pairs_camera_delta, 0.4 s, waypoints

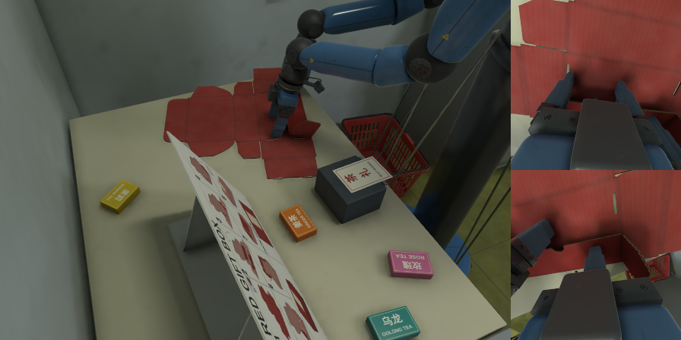R 108 -231 1211, -18 69 70, -5 -71 70, 0. L 57 -134 1133, -25 68 69, -5 -72 69, 80. Base. Camera 1537, 0 -70 -72

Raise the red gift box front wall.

R: position x=+24 y=-13 z=-4 rotation rx=+0.2 ry=-3.9 rz=-3.5 | L: position x=+0 y=+7 z=+6 rotation rx=-0.1 ry=+0.2 rz=-0.1 grip=+1 | base forward=+0 left=+0 turn_left=+0.0
